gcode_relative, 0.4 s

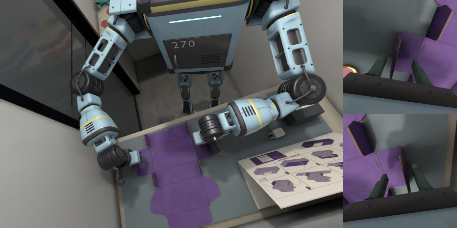R 545 -276 61, -2 7 -100, 31 -95 -7, 62. L 438 36 61, 2 -7 -100, 32 -95 8, 62. Base. Camera 601 33 798, -37 -20 -91, -7 98 -19

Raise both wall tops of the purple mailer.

T1 G91 G1 X-3.9 Y9.4 Z-17.5 A-0.5 B-0.8 C0.0 S87.7
T2 G91 G1 X3.8 Y-9.5 Z-18.4 A0.7 B0.3 C-0.5 S88.2
